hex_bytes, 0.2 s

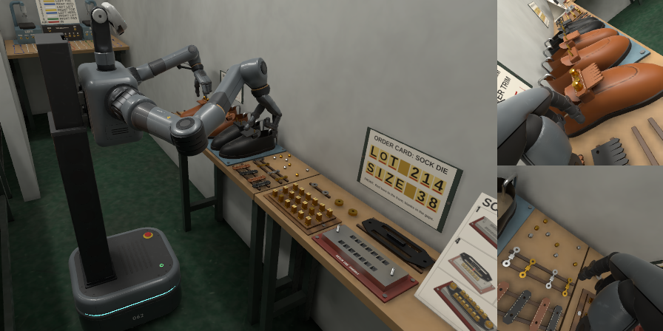R 66 532 1237, -28 92 -27, 90 34 25, 71, tips 17 -13 122, 29 105 123, 6 44 75, -13 41 67. L -226 642 1943, 2 100 1, -64 1 77, 45, tips 17 -5 123, 27 -88 125, 6 -43 75, -13 -40 66. Base. Camera 1485, 2 48 88, 100 -3 0

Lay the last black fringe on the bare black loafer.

80080080080080080043880080080080080080080080080080080080080483D92D8028107E4899800800800800800800800800800800800800800800800
